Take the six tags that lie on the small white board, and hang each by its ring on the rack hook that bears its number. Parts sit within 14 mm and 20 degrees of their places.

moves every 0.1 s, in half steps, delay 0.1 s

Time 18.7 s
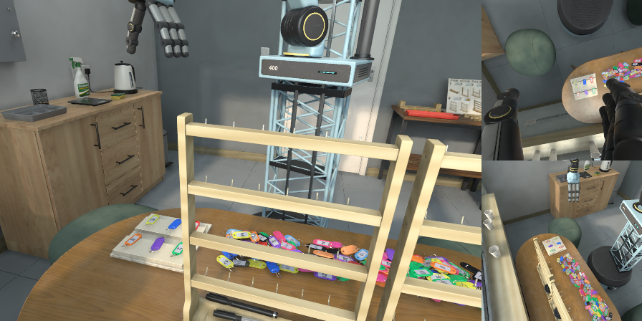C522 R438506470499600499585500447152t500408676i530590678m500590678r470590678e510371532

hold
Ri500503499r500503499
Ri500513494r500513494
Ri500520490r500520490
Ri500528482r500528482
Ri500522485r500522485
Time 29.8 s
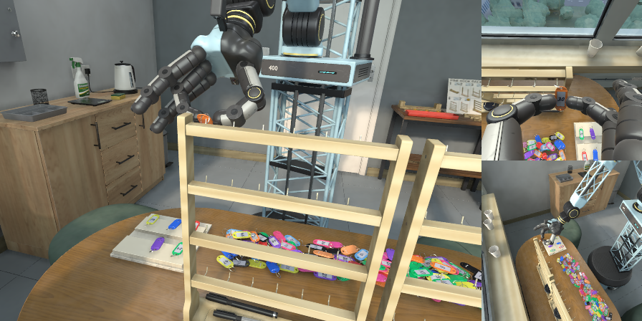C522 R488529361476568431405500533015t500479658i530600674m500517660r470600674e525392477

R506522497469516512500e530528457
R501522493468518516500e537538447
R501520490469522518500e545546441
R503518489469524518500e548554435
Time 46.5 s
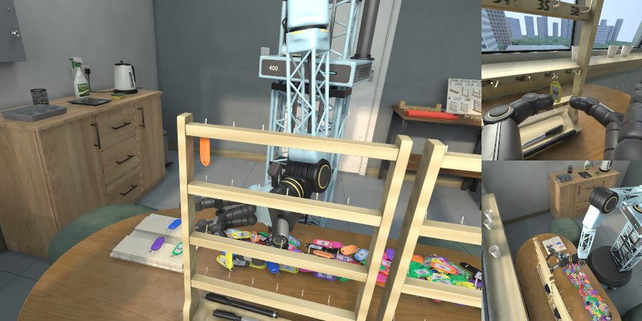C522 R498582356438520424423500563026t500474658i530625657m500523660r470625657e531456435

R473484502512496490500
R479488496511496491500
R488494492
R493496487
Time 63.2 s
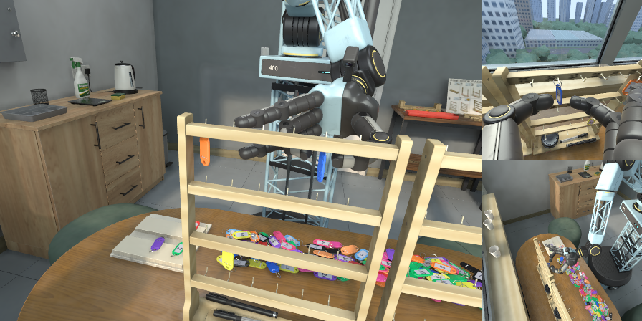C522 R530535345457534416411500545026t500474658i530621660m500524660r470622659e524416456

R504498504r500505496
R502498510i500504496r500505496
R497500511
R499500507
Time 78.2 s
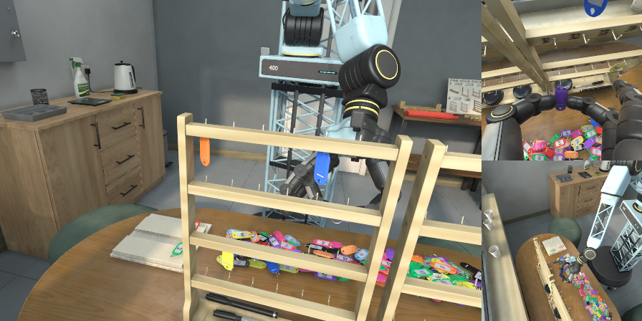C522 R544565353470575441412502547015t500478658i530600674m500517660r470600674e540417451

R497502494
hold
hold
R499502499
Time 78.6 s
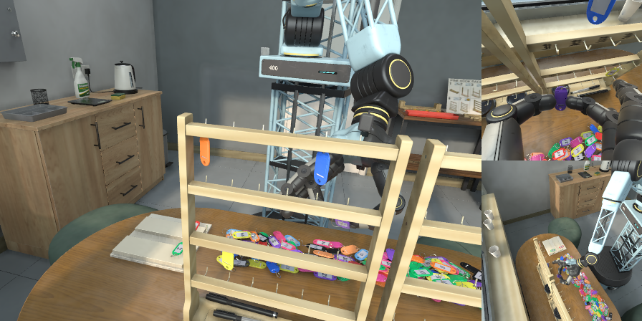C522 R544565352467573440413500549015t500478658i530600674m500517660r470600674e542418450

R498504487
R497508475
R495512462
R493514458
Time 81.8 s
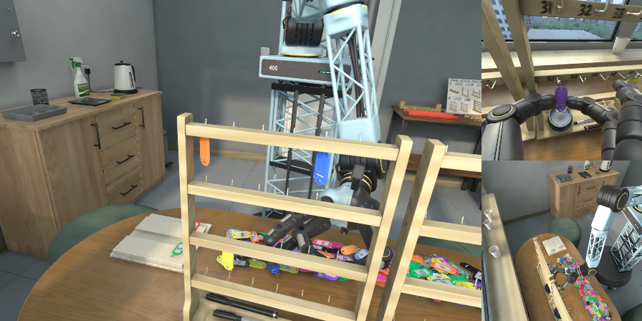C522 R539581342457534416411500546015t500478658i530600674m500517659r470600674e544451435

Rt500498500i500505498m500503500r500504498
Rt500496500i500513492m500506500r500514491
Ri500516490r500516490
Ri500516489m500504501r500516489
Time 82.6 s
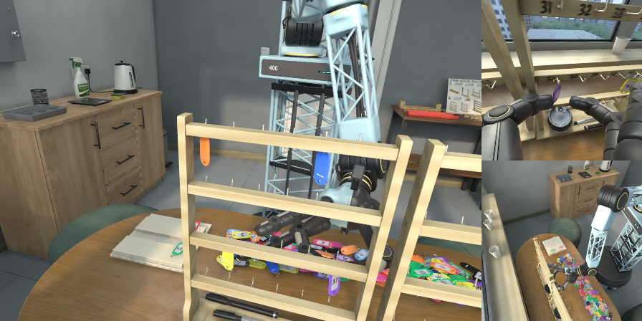C522 R539581342457534416411500546026t500474658i530623659m500523660r470622659e544451435

R506500500
R506500503i500501499r500501500
R503500506r500501500
R500500511
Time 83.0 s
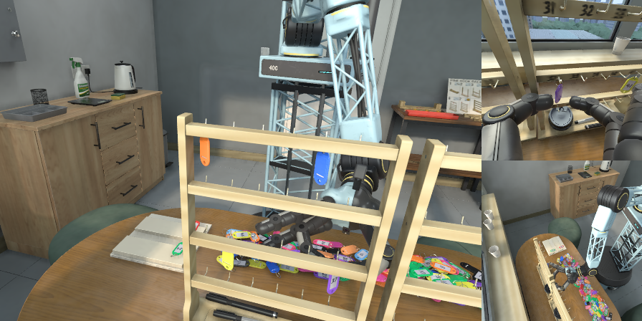C522 R540581343457534416411500546026t500474658i530624657m500523660r470625656e544451435

R499500510
hold
hold
hold
R500498497499498499500
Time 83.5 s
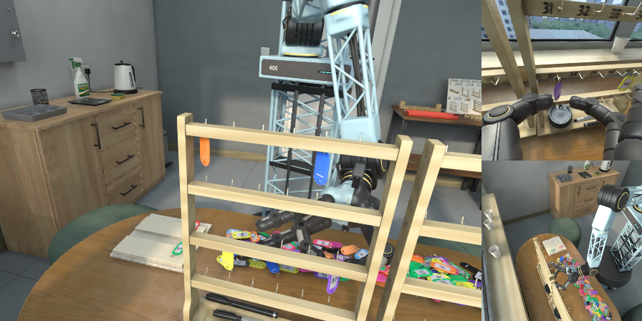C522 R540581344457534416411500546026t500474658i530625657m500523660r470625657e544450435

R500494492497496500500
R498492484496496502500
R497494483494496503500
R493496490
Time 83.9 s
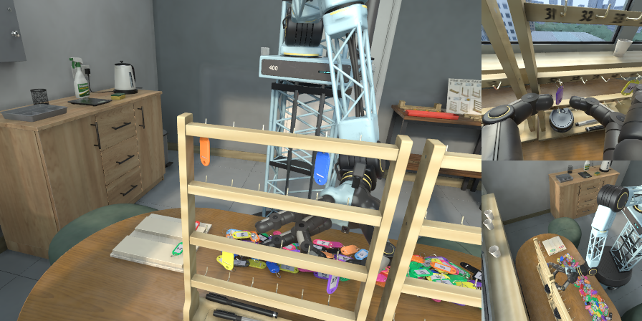C522 R540579341459531414410500543026t500474658i530625657m500523660r470625657e544451435

R489498497499502501500
R487498502500506500500
R489500506500506500500
R489500509500506500500
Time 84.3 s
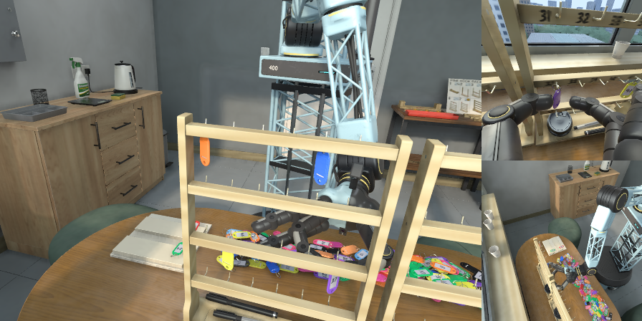C522 R538579341457531415411500546026t500474658i530625657m500523660r470625657e543451434

R488500510500508500500
R489498509500512500500
R492500506500514500500
R493500504500518500500
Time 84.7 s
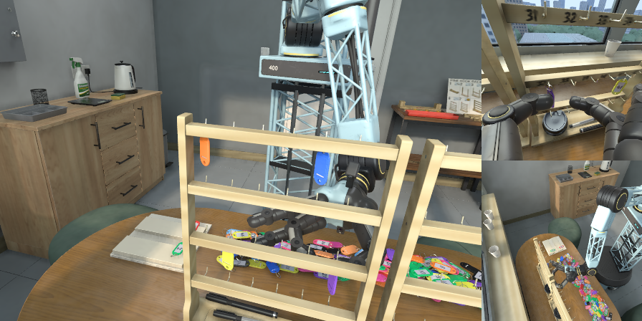C522 R535579343450531419415500552026t500474658i530625657m500523660r470625657e544452434

R494500506500522500500
R500500508500520500500
R507500510500512500500
R520498511
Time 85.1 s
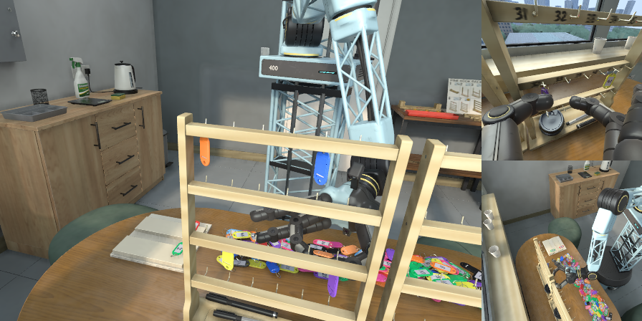C522 R535579345440531426422501563026t500474658i530625657m500523660r470625657e547453434

R530498512
R527500509
R519500507
hold
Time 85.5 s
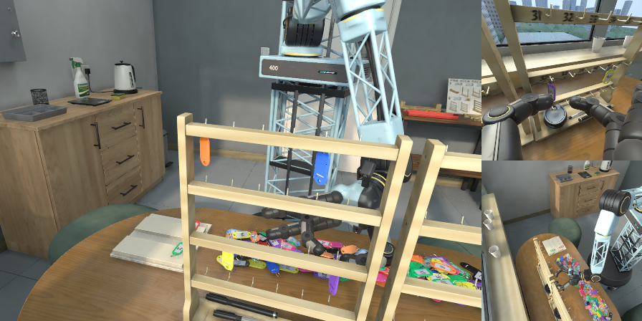C522 R540579347440531426422500563026t500474658i530625657m500523660r470625657e549453433

hold
hold
hold
R499500499500498500500
R497500494500492500500
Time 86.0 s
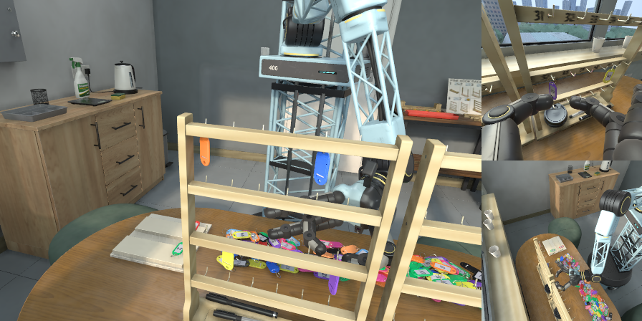C522 R540579347441531426422500563026t500474658i530625657m500523660r470625657e550453433

R493498490500486500500e494490503
R488498486500480500500
R491498483500474500500
R487500485500474500500
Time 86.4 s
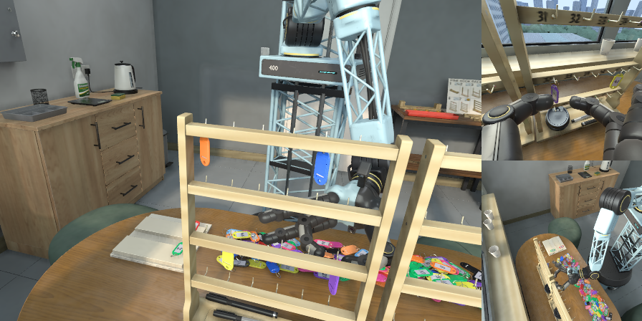C522 R539579344451531418414500551026t500474658i530625657m500523660r470625657e547451434

R486500492500482500500
R484500496
R484500499500500500500
R483500500500506500500
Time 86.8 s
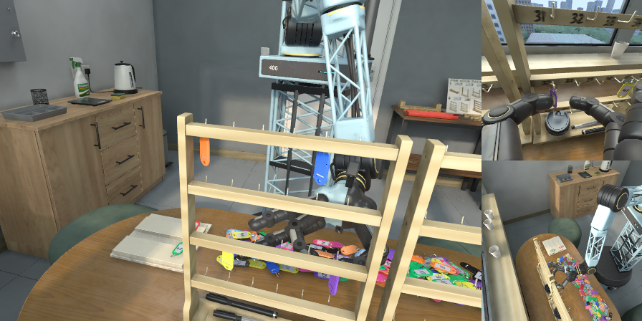C522 R535579342457531415411500545026t500474658i530625657m500523660r470625657e543451435

R484500502500510500500
R487500502500512500500
R490500502500510500500
R494500503500508500500
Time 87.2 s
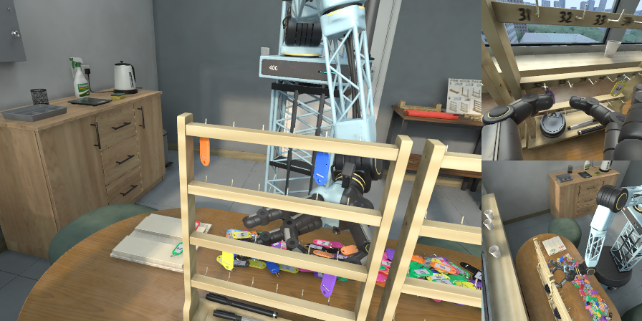C522 R533579343451531418414500551026t500474658i530625657m500523660r470625657e543451434

R503500511500506500500
R513500515500504500500
R524498515500506500500
R531498513500508500500
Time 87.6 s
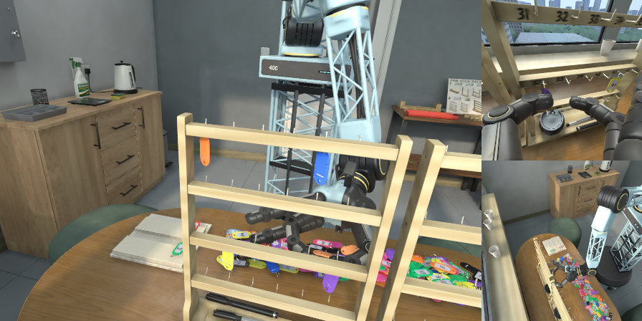C522 R535579345448531420416500555026t500474658i530625657m500523660r470625657e545451434

R530500509500508500500
R517500505
R506500503500502500500
R501500501
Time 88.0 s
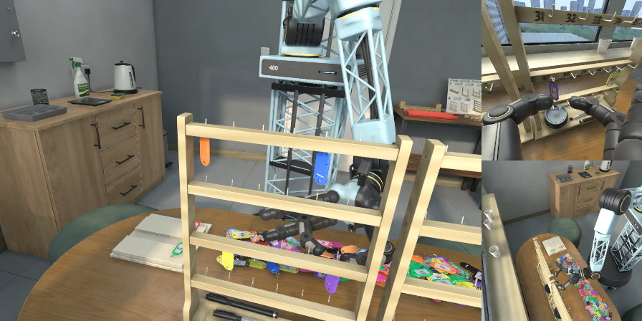C522 R539579347445531422418500558026t500474658i530625657m500523660r470625657e548452434

hold
hold
hold
hold
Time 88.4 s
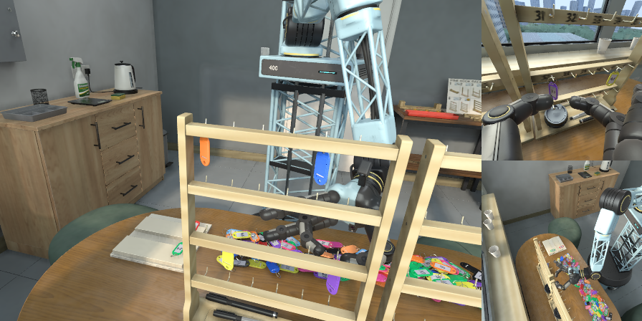C522 R540579347445531422418500558026t500474658i530625657m500523660r470625657e549452434

hold
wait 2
R496500499
R489500497500496500500
R480500495500494500500
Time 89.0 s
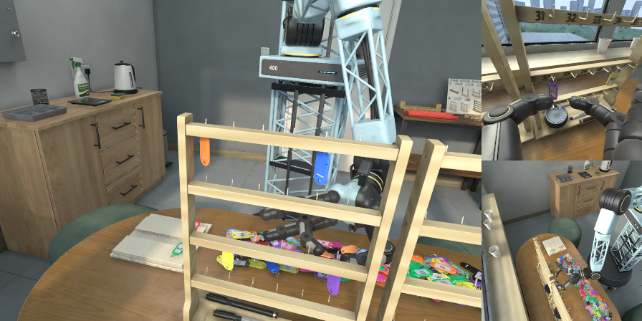C522 R539579346445531422418500557026t500474658i530625657m500523660r470625657e548452434

R473498494500492500500
R474498492500492500500
R479500491500492500500
R488500489
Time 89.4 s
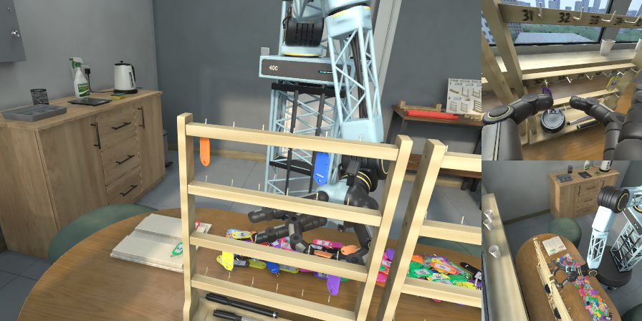C522 R534579345450531419415500553026t500474658i530625657m500523660r470625657e544451434

R493500490
R496500490500498500500
R496500490
R496500490
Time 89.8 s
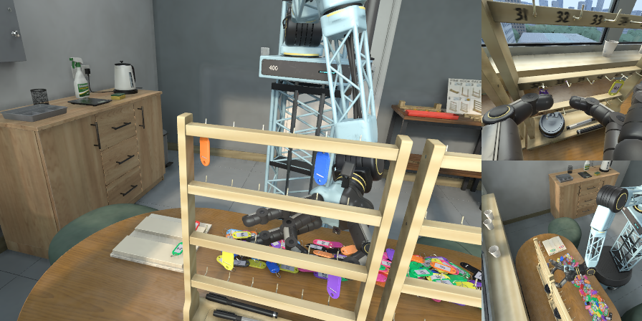C522 R533579342451531418414500551026t500474658i530625657m500523660r470625657e543451434

R497500492
R498498496500498500500
R500498500
R502498507
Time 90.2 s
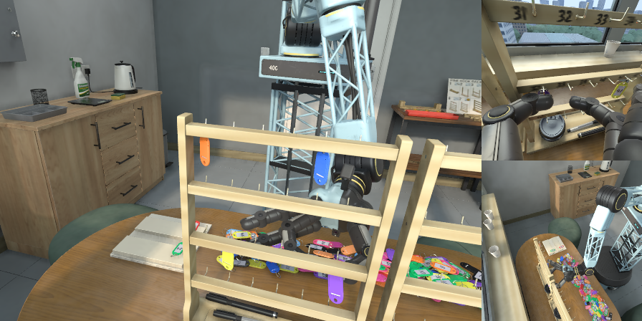C522 R532579341452531418414500550026t500474658i530625657m500523660r470625657e542452435

R505500513500502500500
R509500517500504500500
R512500520500506500500
R522500518500508500500
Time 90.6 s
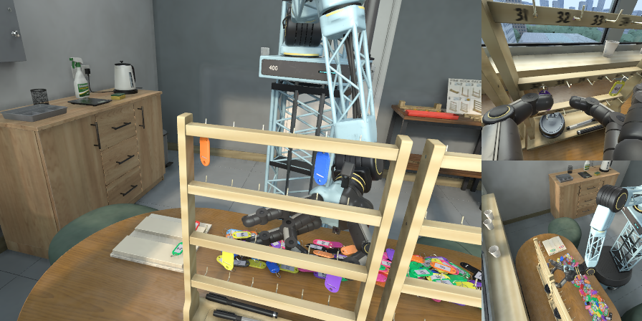C522 R534579344451531419414500552026t500474658i530625657m500523660r470625657e544451435

R531500513500510500500
R530500509500510500500
R521500507
hold
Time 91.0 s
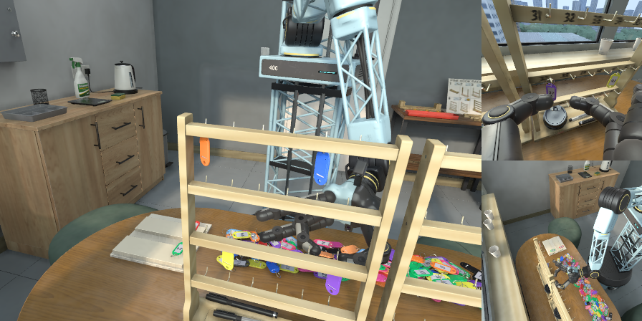C522 R539579346446531422418500557026t500474658i530625657m500523660r470625657e548452434

R501500501500502500500
hold
hold
R502496513503496497500
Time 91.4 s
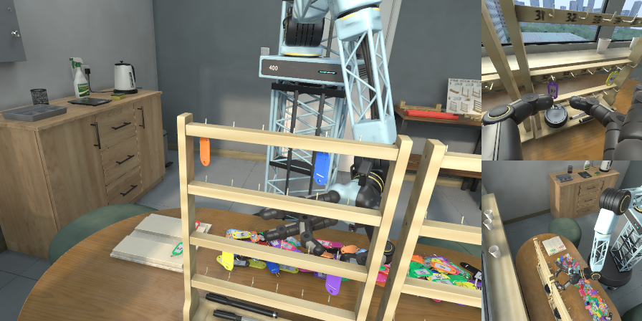C522 R540579347445531423419500558026t500474658i530625657m500523660r470625657e548452434

R505494527507492496500
R503492549515486495500e486450517
R496494568522480494500
R471496569528474491500
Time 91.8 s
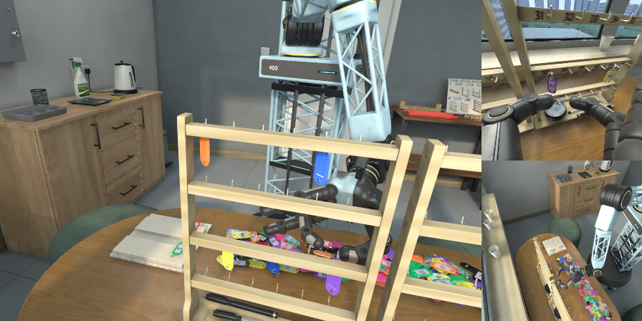C522 R541579354452538421414498551026t500474658i530625657m500523660r470625657e545442437

R441502559531470488500
R416508550534468488500
R406510546536468488500
R401510544538472486500
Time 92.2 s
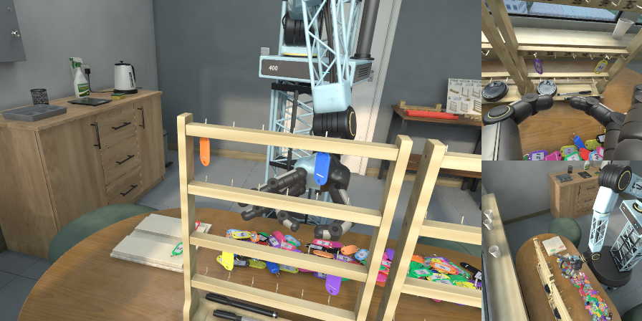C522 R528580367472559424405495531026t500474658i530625657m500523660r470625657e525428448

R395510544538476486500
R394510542538482486500
R394510542541486486500
R396512542541492486500
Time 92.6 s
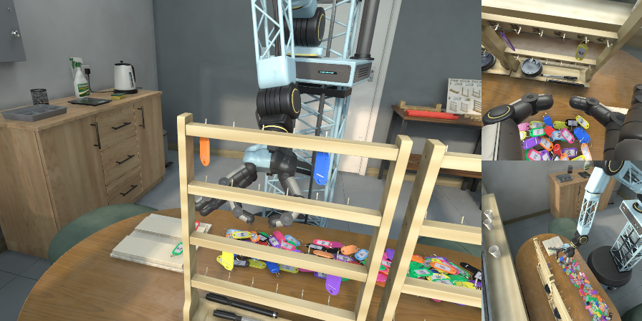C522 R507583376489579440401498516026t500474658i530625657m500523660r470625657e505421460

R395512544539498488500
R395512541541502489500
R396512539542506490500
R400518538542512493500e511524477
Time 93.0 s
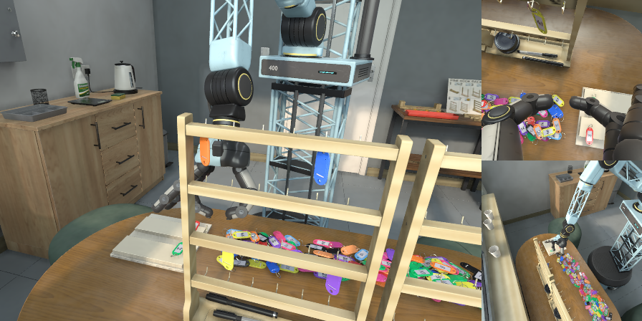C522 R486586386497593464401502515026t500474658i530625657m500523660r470625657e499421463

R408528536541516495500e513542463
R427548527538514495500
R455562515531512496500
R478558506523508499500
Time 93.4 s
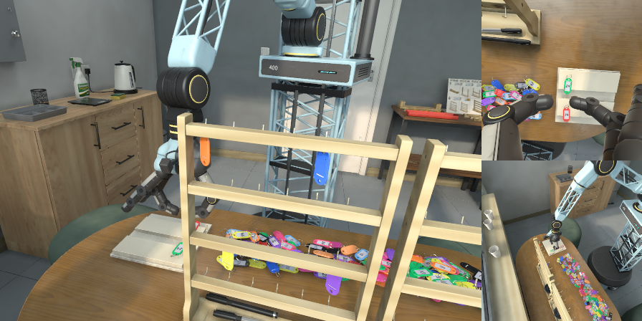C522 R468594393500600491403502525026t500474658i530625657m500523660r470625657e500433455

R494540500513504501500
R499518499
R500506500
hold
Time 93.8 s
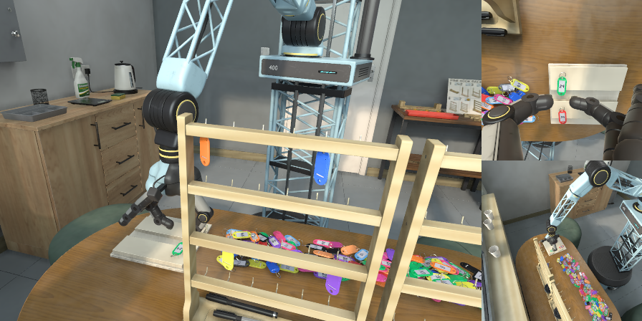C522 R467601394500600499404500528026t500474658i530625657m500523660r470625657e502439451

hold
R500510500
R499524501
R499542501501502499500
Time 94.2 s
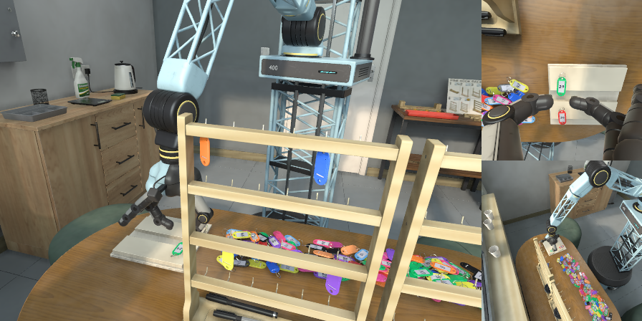C522 R467603394500600499404500528026t500474658i530625657m500523660r470625657e502441451

R499554501
R499550501
R499538501499500501500
R500522500
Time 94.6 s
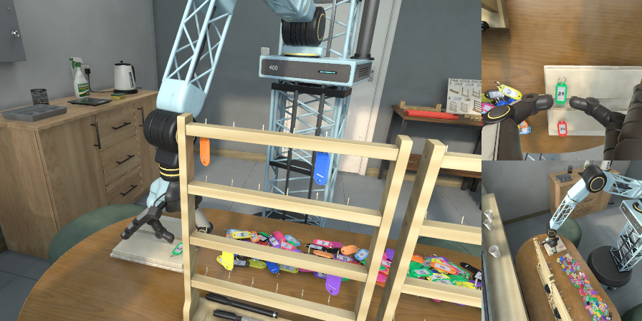C522 R466613394501600500404500529026t500474658i530625657m500523660r470625657e500450448

R500514500
R500506500
R501504501
hold
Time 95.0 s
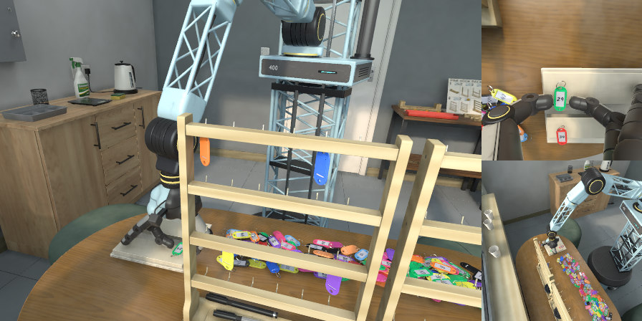C522 R466616394500600500404500529026t500474658i530625657m500523660r470625657e500451448

hold
Rt500503500m500497500
Rt500505500m500496500
hold
Rm500496501
Rt500503501m500496501
